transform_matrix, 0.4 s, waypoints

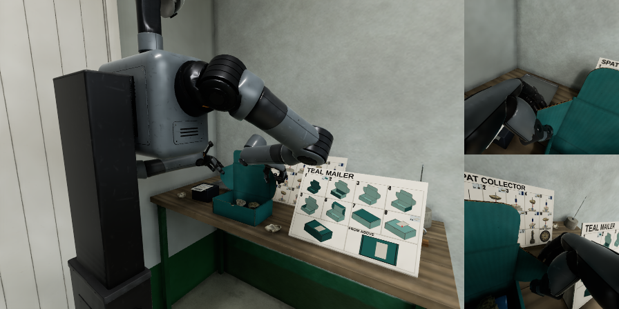R 601 -77 192, 23 24 -94, 73 -69 0, 35, tips 17 21 124, 26 72 124, 6 72 125, -13 40 66. L 594 228 194, 48 -51 -71, -73 -69 0, 34, tips 17 -21 124, 26 -72 125, 6 -72 125, -13 -40 66. Base. Camera -345 -585 501, 77 61 -18, 62 -78 -1
right matrix: 0.646 0.728 0.229 0.601 0.688 -0.685 0.239 -0.077 0.331 0.003 -0.944 0.192; gripper: 0.035; thumb: 0.017 0.021 0.124; index: 0.026 0.072 0.124; middle: 0.006 0.072 0.125; ring: -0.013 0.040 0.066
left matrix: 0.490 -0.727 0.482 0.594 -0.517 -0.687 -0.511 0.228 0.702 0.001 -0.712 0.194; gripper: 0.034; thumb: 0.017 -0.021 0.124; index: 0.026 -0.072 0.125; middle: 0.006 -0.072 0.125; ring: -0.013 -0.040 0.066
base: 0.000 0.000 0.000

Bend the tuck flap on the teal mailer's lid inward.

right matrix: 0.484 0.851 0.205 0.604 0.806 -0.524 0.274 -0.093 0.341 0.033 -0.940 0.238; thumb: 0.017 0.020 0.124; index: 0.026 0.073 0.125; middle: 0.006 0.073 0.125
left matrix: 0.438 -0.789 0.431 0.578 -0.609 -0.613 -0.503 0.243 0.661 -0.042 -0.749 0.239; index: 0.026 -0.073 0.125; middle: 0.006 -0.073 0.125
